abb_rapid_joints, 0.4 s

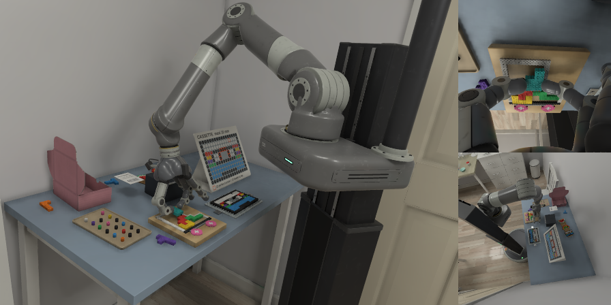R joints 80 61 43 124 125 -49 -8, 334 -221 40, -16 15 -98, -81 -59 4, 21, tips 0 -24 158, 30 111 168, 0 21 161, -30 116 164. Torso joints 856. Base. Camera 564 683 527, -37 -88 -29, -93 35 13
MoveAbsJ [80.0,61.3,43.1,123.6,125.2,-49.1,-8.0], vmax, fine, tool0;
g_MoveTo 21.4;
Set_thumb [0.0,-24.2,157.9];
Set_index [30.3,111.1,167.6];
Set_middle [0.0,20.5,160.8];
Set_ring [-30.3,116.4,164.2];
Set_torso [856.3];
Set_base [0.0,0.0,0.0];

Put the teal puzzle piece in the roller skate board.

MoveAbsJ [78.6,61.3,42.2,123.4,124.1,-48.8,-6.5], vmax, fine, tool0;
g_MoveTo 6.7;
Set_thumb [0.0,-22.1,157.1];
Set_index [30.3,111.0,167.7];
Set_middle [0.0,16.8,159.3];
Set_ring [-30.3,116.8,164.0];
